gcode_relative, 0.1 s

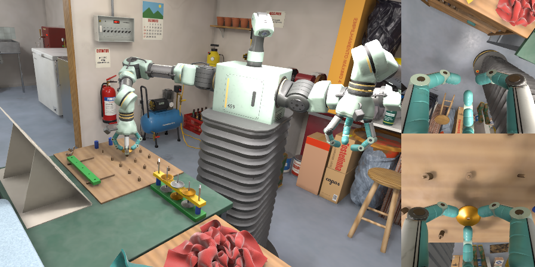R 352 -402 853, 0 0 -100, -69 -72 0, 39, tips 0 -27 133, 24 14 132, -24 13 132. L 324 420 1119, 0 1 -100, 64 -77 -1, 31, tips 0 23 132, 20 -12 133, -20 -12 133. Base. Camera 1163 463 1410, -80 -49 -36, -54 84 8

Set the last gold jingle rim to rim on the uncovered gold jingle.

T1 G91 G1 X5.8 Y16.5 Z13.5 A0.0 B0.0 C0.0 S24.1
T2 G91 G1 X-0.6 Y-0.2 Z0.2 A0.0 B0.0 C0.0 S30.8
